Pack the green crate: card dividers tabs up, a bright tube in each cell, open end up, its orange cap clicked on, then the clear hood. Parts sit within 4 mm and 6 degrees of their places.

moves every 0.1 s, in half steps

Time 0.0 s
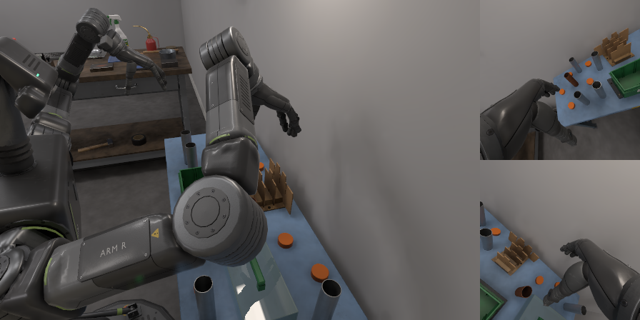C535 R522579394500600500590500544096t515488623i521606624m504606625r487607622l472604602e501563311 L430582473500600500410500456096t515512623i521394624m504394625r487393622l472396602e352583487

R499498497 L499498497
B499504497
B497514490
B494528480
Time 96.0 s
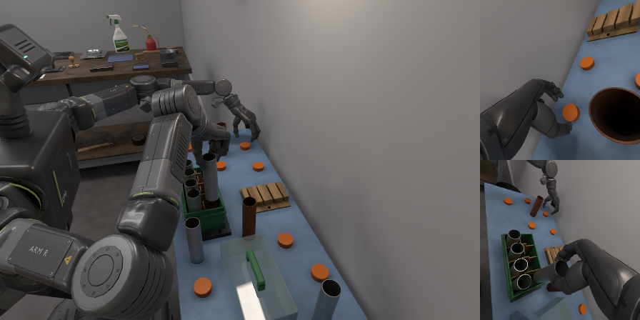C535 R487602398500600500550500587031t515524624i524569625m506570625r490542556l478541551e468582303 L513649510501600500410501543057t515489624i524418625m506417625r490460566l479461560e415597510

R498572499502500501500
R496580498
R496580498t503519495r500501499l500501499
R496568498
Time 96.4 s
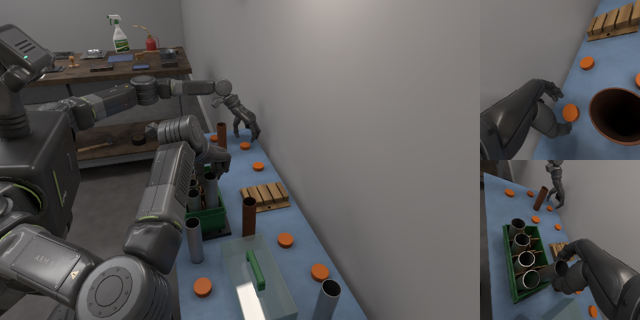C535 R486618398500600500550500587031t515524624i524569625m506570625r490542556l478542551e468590301 L513649510501600500410501543057t515489624i524418625m506417625r490460566l479461560e415597510

R498558499e498526490
R499544497e498516495
R499532497t501515496i499493498m500494498
R498514499t500505499i500497499m500498499
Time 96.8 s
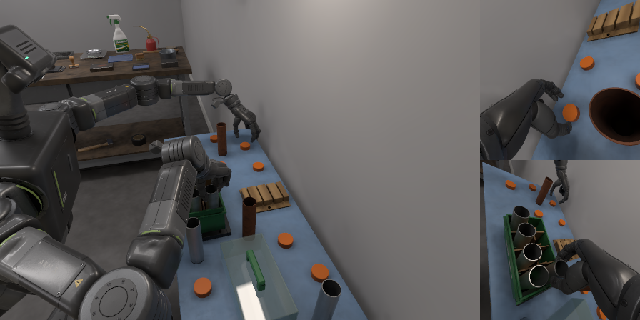C535 R487628398500600501550500587031t516524624i524569625m506570625r490543556l478542551e468595299 L513649510501600500410501543057t515489624i524418625m506417625r490460566l479461560e415597510

Rt500499500i500501500m500501500
Rt500499500i500501500m500501500
Rt500499500i500502500m500502500
Rt500498500i500502500m500502500
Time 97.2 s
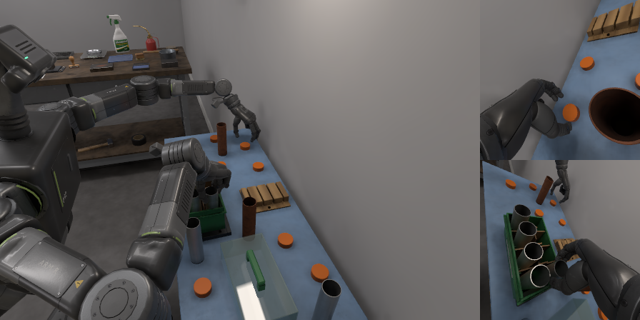C535 R486629398500600501550500587035t516522624i524571625m506572625r490543556l478542551e468595299 L513649510501600500410501543057t515489624i524418625m506417625r490460566l479461560e415597510

Rt500495500i500505500m500504500r500499502l500499501
Rl501497503
Rt499497500r500500505l501498505
Rm500501500r500499504l501499503
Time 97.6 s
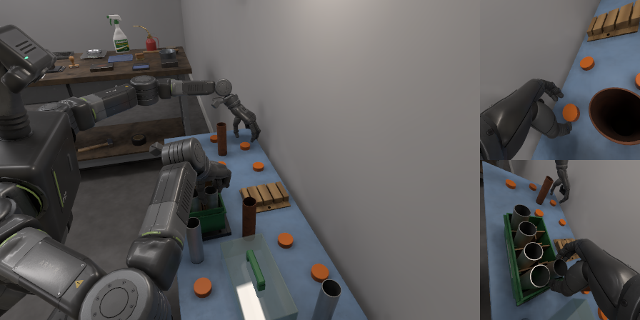C535 R486629398500600501550500587044t516517624i524576625m506576625r490542559l478540554e468595299 L513649510501600500410501543057t515489624i524418625m506417625r490460566l479461560e415597510

Rr500497504l500501504
Rr500498504l500500503
Rr500499503
Rr500500502l500500502
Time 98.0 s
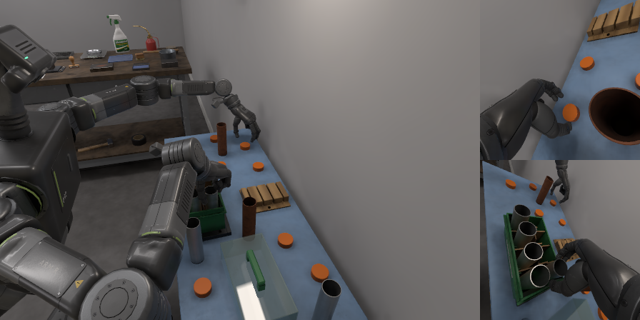C535 R486629398500600501550500587045t515517624i524576625m506576625r490539564l478540558e468595299 L513649510501600500410501543057t515489624i524418625m506417625r490460566l479461560e415597510

Rr500500502
Rl501500501
R498498499r500501501
R497500501
R496500503t500506500i500495500m500495500l500499500
Rt500510500
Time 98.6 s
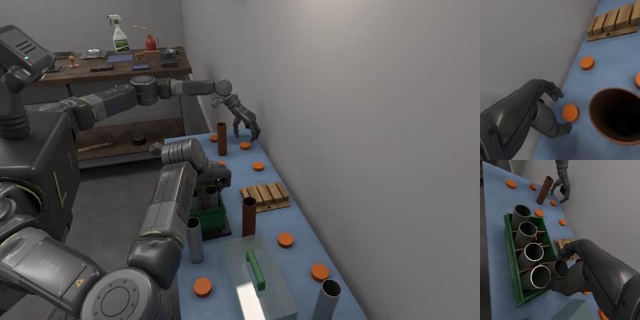C535 R486629399500600501550500587039t515520624i524573625m506573625r490540566l479539559e468595300 L513649510501600500410501543057t515489624i524418625m506417625r490460566l479461560e415597510

Rt500505500i500495500m500495500
Rt500501500i500495500m500495500
Rt500498500i500498500m500501500
Rt501509498i499498499m500498499r500500499
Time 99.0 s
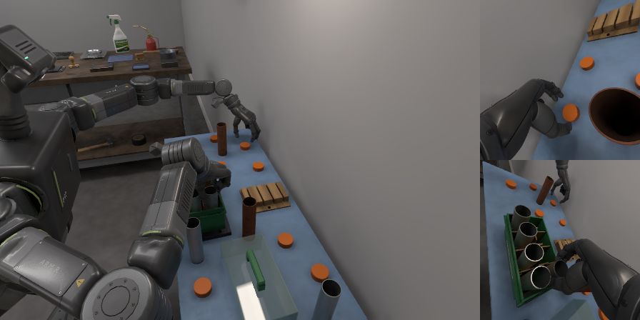C535 R486629399500600501550500587034t515521625i524570625m506571625r490540566l478539559e468595300 L513649510501600500410501543057t515489624i524418625m506417625r490460566l479461560e415597510

Rt501518496i499496499m500495498r500500497l501501498
Rt502519496i499494499m500492498
R499496497t501516496i499492498r500500497l501500497
R499492497t501516496i499491498m500490497r500500497l500500498
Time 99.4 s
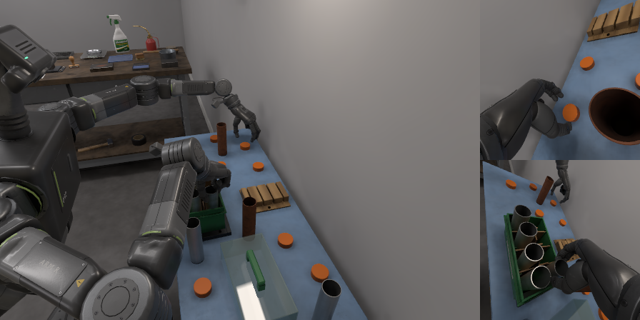C535 R486629399500600501550500587031t515525624i524571625m506571625r490540563l479540557e468595300 L513649510501600500410501543057t515489624i524418625m506417625r490460566l479461560e415597510

Rr500500497l500500498
Rt501517496r500500497l500500498
R501496498i498491498r500501497l501501498
Rt502518495l500501498
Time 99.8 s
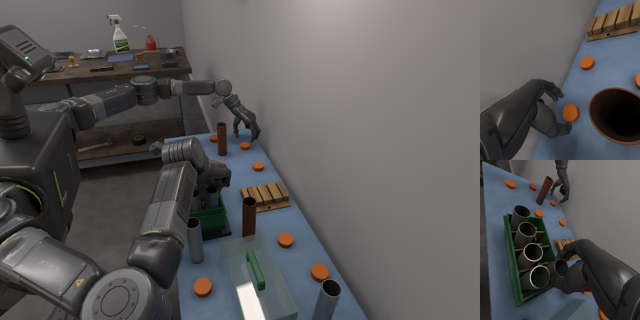C535 R486629398500600500550500587031t515525624i524570625m507571625r490540559l479540554e468595300 L513649510501600500410501543057t515489624i524418625m506417625r490460566l479461560e415597510

R501496498t502519495r500501498l500501498
R499496497i499490498m499490497r500501498l500501498
R500496496
hold
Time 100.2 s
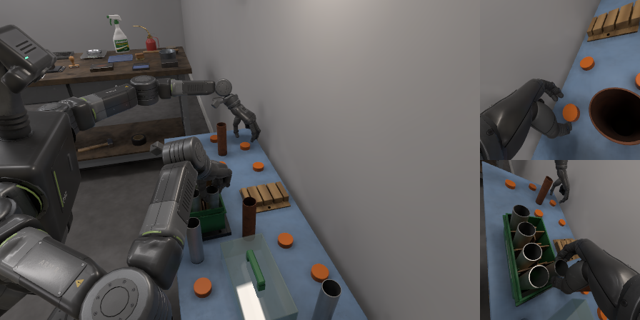C535 R487629398500600501550500587031t515525624i524570625m506570625r490542557l478542551e468595299 L513649510501600500410501543057t515489624i524418625m506417625r490460566l479461560e415597510

R499498497r499501499
R498500499
R498502499t501510498i499495499m500495499
Rt499500500i500499500m500499500r501499500
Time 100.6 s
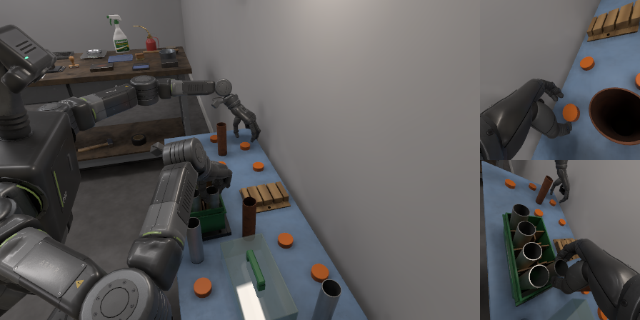C535 R487629398500600501550500587031t515524624i524570625m506571626r490542556l478542551e468595299 L513649510501600500410501543057t515489624i524418625m506417625r490460566l479461560e415597510

Rt500499500i500501500m500501500
Rt500499500i500502500m500502500
Rt500499500i500503500m500502500
Rt500498500i500503500m500503500
Rt500495500i500504500m500504500r500499502l500499503
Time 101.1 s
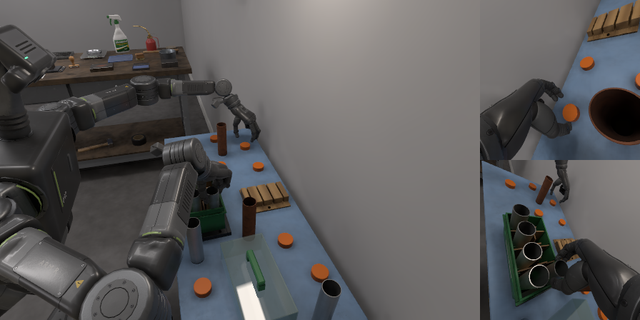C535 R487629398500600501550500587037t514521625i524573625m506573626r491541556l478542551e468595299 L513649510501600500410501543057t515489624i524418625m506417625r490460566l479461560e415597510

Rr499499506
Rr499499505
Rt501499500l501498503
Rr500500502l501498503
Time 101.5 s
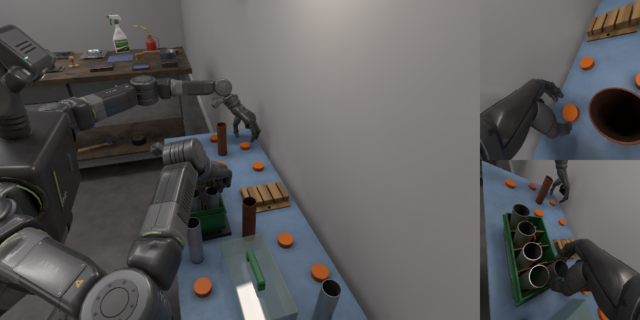C535 R487629398500600501550500587044t515517625i524576625m506577626r490540562l479540555e468595299 L513649510501600500410501543057t515489624i524418625m506417625r490460566l479461560e415597510

Rr500500502l501499503
Rm501500500r500500502l500500502
Rr500500502l500500502
Rr500500502
R499494497l500500501
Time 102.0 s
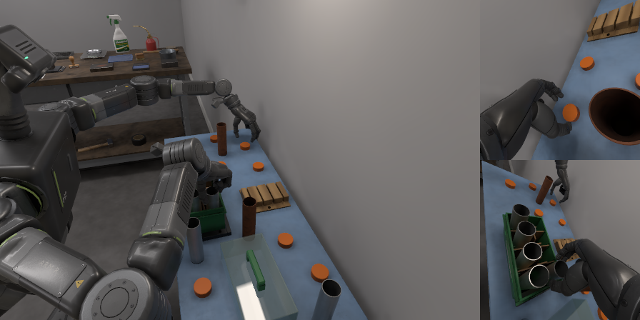C535 R487629398500600501550500587044t515517625i524576625m507577626r490540565l479539559e468595299 L513649510501600500410501543057t515489624i524418625m506417625r490460566l479461560e415597510

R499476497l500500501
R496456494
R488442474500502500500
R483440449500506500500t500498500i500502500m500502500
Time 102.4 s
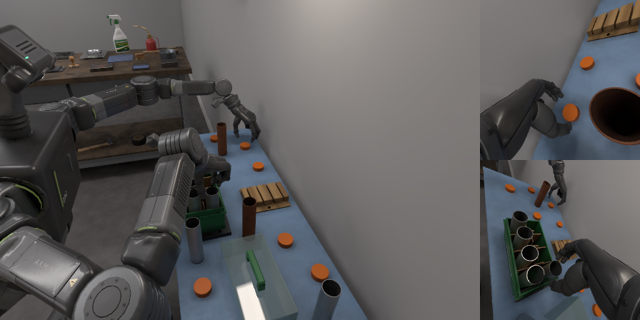C535 R486621395500600500551500586044t515517625i524576625m507577626r490540566l479539560e467592298 L513649510501600500410501543057t515489624i524418625m506417625r490460566l479461560e415597510

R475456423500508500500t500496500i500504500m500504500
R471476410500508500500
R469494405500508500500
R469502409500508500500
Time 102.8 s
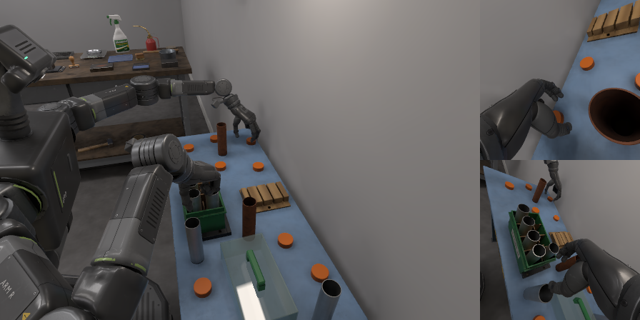C535 R480617378500600501556499583052t515514625i524580625m507580626r490540566l479539560e458591284 L513649510501600500410501543057t515489624i524418625m506417625r490460566l479461560e415597510

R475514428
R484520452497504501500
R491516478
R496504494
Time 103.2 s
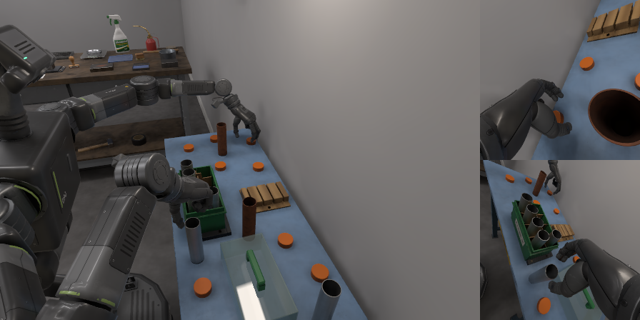C535 R477620369500600500558500582052t515514625i524580625m507580626r490540566l479539560e449593275 L513649510501600500410501543057t515489624i524418625m506417625r490460566l479461560e415597510

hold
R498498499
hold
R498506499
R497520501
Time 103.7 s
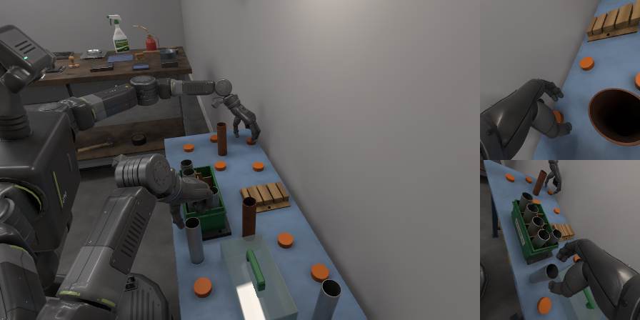C535 R477621369500600500558500582052t515514625i524580625m507580626r490540566l479539560e449593275 L513649510501600500410501543057t515489624i524418625m506417625r490460566l479461560e415597510

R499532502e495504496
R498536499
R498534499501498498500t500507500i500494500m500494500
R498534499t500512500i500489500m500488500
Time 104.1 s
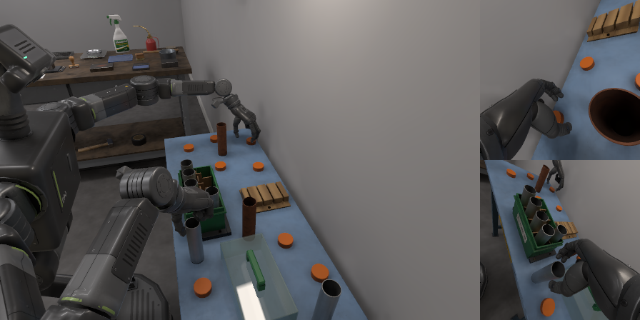C535 R477628370500600500557500582045t515517625i524577626m507577626r490540566l479539560e448595274 L513649510501600500410501543057t515489624i524418625m506417625r490460566l479461560e415597510

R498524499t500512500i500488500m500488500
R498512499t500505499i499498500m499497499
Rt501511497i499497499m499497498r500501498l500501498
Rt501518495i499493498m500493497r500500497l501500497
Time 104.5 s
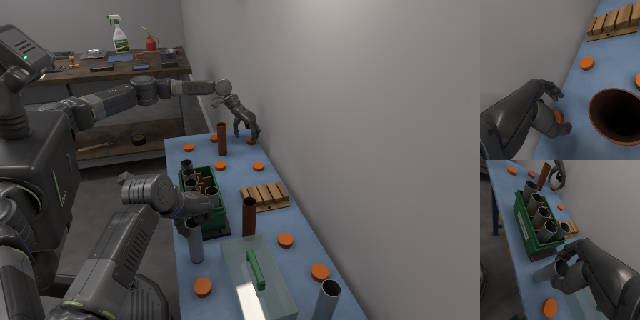C535 R477631370500600500557500582033t515524624i524571626m506571625r490540565l478539559e447596273 L513649510501600500410501543057t515489624i524418625m506417625r490460566l479461560e415597510

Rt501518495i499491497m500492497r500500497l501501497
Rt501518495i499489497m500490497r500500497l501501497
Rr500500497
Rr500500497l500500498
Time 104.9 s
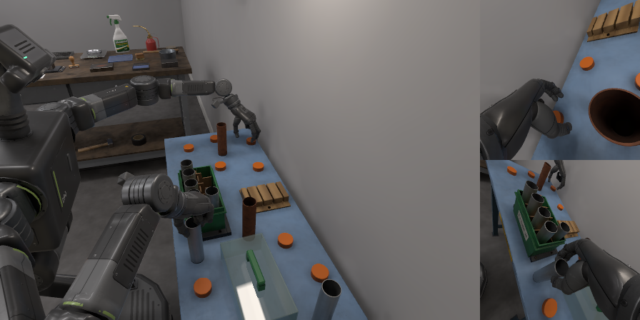C535 R477631370500600500557500582030t515525624i524570625m506570625r490540561l479540555e447596273 L513649510501600500410501543057t515489624i524418625m506417625r490460566l479461560e415597510

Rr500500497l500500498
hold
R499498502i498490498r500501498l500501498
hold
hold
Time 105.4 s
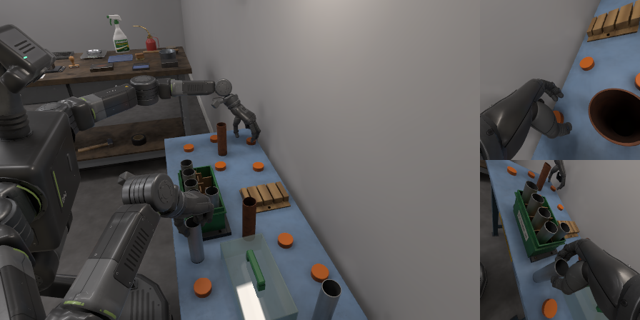C535 R477631370500600500557500582031t515525624i524570625m506570625r490541558l479541552e448596274 L513649510501600500410501543057t515489624i524418625m506417625r490460566l479461560e415597510

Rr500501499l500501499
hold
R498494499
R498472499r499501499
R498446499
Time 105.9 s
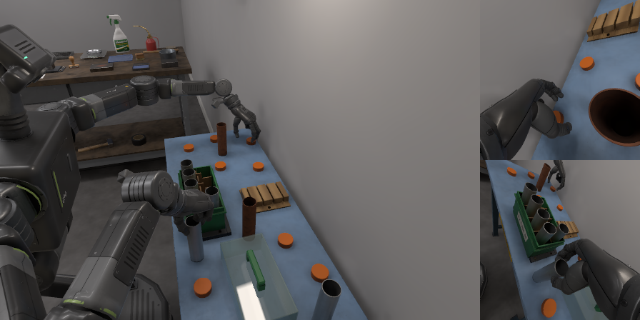C535 R478628370500600500557500582031t515525624i524570625m506570625r490542556l478542551e448596274 L513649510501600500410501543057t515489624i524418625m506417625r490460566l479461560e415597510

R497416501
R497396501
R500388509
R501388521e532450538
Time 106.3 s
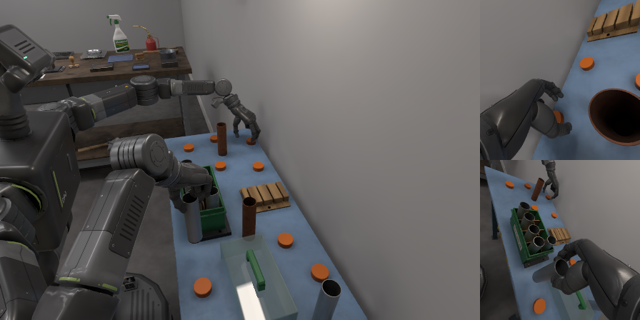C535 R478608371500600500557500582031t515525624i524570625m506570625r490542556l478542551e451590277 L513649510501600500410501543057t515489624i524418625m506417625r490460566l479461560e415597510

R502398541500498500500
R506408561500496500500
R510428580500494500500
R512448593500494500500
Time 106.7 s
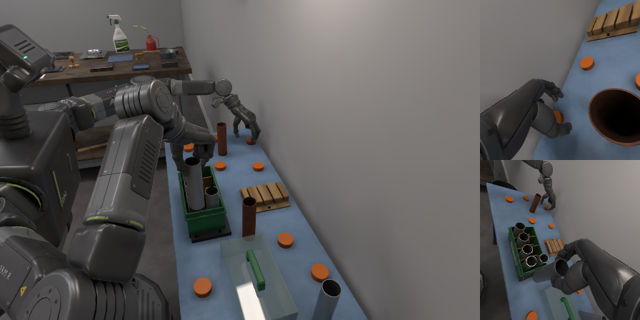C535 R480592384500600500554500584031t515525624i524570625m506570625r490542556l478542551e461579291 L513649510501600500410501543057t515489624i524418625m506417625r490460566l479461560e415597510

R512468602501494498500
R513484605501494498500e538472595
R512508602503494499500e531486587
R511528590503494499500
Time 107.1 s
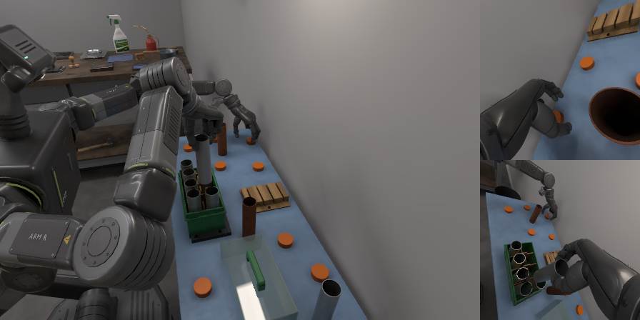C535 R483591405500600500551500586031t515525624i524570625m506570625r490542556l478542551e469574309 L513649510501600500410501543057t515489624i524418625m506417625r490460566l479461560e415597510

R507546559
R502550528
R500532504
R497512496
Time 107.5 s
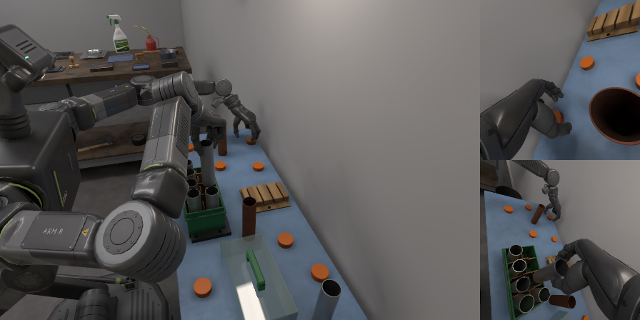C535 R484599411500600501550499587031t515525624i524570625m506570625r490542556l478542551e472577315 L513649510501600500410501543057t515489624i524418625m506417625r490460566l479461560e415597510

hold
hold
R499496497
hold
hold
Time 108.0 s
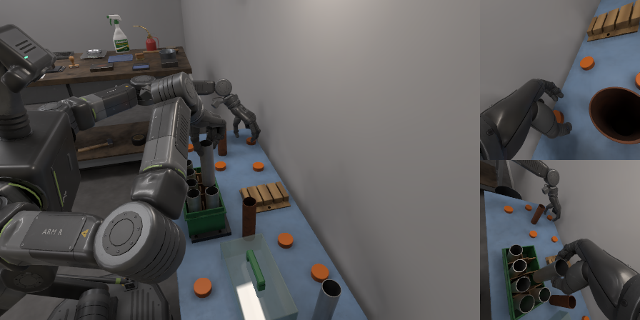C535 R484599411500600501550499587031t515525624i524570625m506570625r490542556l478542551e472578315 L513649510501600500410501543057t515489624i524418625m506417625r490460566l479461560e415597510

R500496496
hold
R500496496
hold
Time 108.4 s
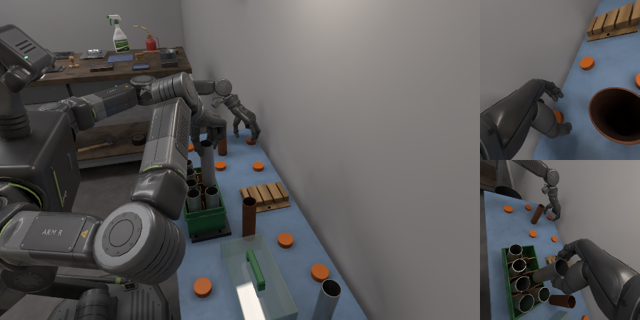C535 R484599410500600501550499587031t515525624i524570625m506570625r490542556l478542551e472578314 L513649510501600500410501543057t515489624i524418625m506417625r490460566l479461560e415597510

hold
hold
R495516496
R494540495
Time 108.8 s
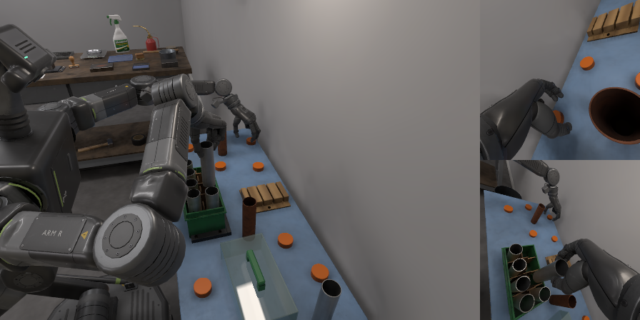C535 R484600410501600501550499587031t515525624i524570625m506570625r490542556l478542551e472578314 L513649510501600500410501543057t515489624i524418625m506417625r490460566l479461560e415597510

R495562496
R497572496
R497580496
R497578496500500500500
